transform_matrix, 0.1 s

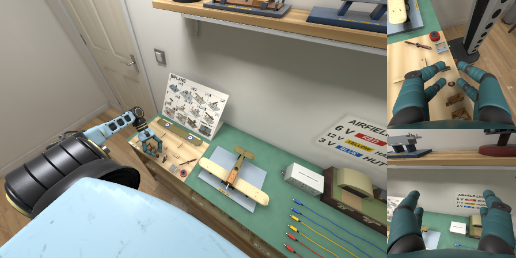R 444 -304 589, 94 18 -29, 17 -98 -5, 112, tips 19 -66 131, 19 66 131, -19 66 131, -19 -66 131. L 297 400 86, -24 -66 -71, -94 35 0, 21, tips 19 18 131, 19 -19 131, -19 -18 131, -19 18 131. Base. Head 33 52. Camera 115 42 729, 52 34 -79, 54 -84 0
right matrix: 0.297 0.173 0.939 0.444 0.002 -0.984 0.181 -0.304 0.955 -0.051 -0.293 0.589; gripper: 0.112; thumb: 0.019 -0.066 0.131; index: 0.019 0.066 0.131; middle: -0.019 0.066 0.131; ring: -0.019 -0.066 0.131
left matrix: -0.251 -0.937 -0.242 0.297 -0.664 0.349 -0.661 0.400 0.704 -0.005 -0.710 0.086; gripper: 0.021; thumb: 0.019 0.018 0.131; index: 0.019 -0.019 0.131; middle: -0.019 -0.018 0.131; ring: -0.019 0.018 0.131
base: 0.000 0.000 0.000
head: 0.576 0.907

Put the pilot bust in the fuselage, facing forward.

right matrix: 0.296 0.173 0.939 0.444 0.002 -0.984 0.180 -0.304 0.955 -0.052 -0.292 0.588
left matrix: -0.247 -0.936 -0.251 0.295 -0.666 0.352 -0.658 0.404 0.704 0.005 -0.710 0.074
